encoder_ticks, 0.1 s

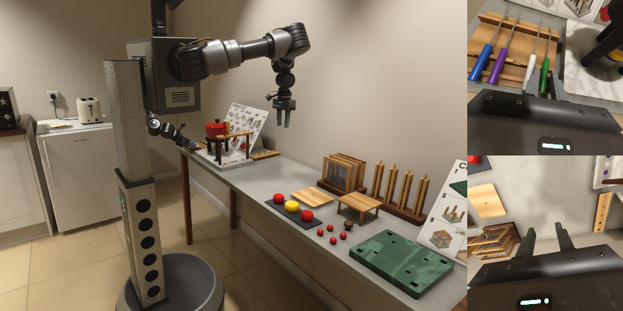R joints 104 20 -117 91 -67 13 -21, 564 -184 271, 0 -1 -100, -3 100 -1, 40. L joints 21 62 -109 110 62 -33 -125, 355 392 38, 79 -3 -61, -3 -100 1, 21. Torso joints 876. Base. Camera -373 -1180 587, 52 79 -33, 84 -55 0
3233,2272,712,3083,1280,2191,1809,40,2290,2756,807,3305,2754,1670,625,21,876,0,0,2048

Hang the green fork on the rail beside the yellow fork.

3233,2272,712,3084,1280,2191,1810,40,2302,2747,813,3281,2725,1666,651,21,876,0,0,2048
